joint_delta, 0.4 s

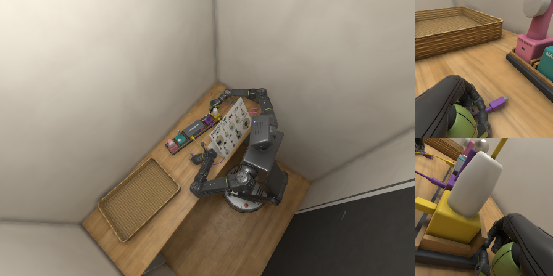R joints 58 62 -75 70 141 -45 -74, 545 -338 20, 14 31 -94, 64 70 32, 0, tips 17 37 106, 19 57 108, 7 43 75, -10 40 66, -21 39 59. L joints 62 32 -97 112 13 -98 159, 492 126 -4, 50 -24 -83, -47 -88 -3, 0, tips 18 -41 105, 19 -53 107, 7 -43 68, -10 -40 60, -21 -40 54. Torso joints 446. Base. Camera 42 524 1449, 26 -37 -89, -88 -46 -7

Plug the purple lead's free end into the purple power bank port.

R500501500501500501500500t500500500i500500500m500500500r500500500l500500500 L505503509514506490496500t501493496i501507496m500500496r500499496l500499497 B500500500
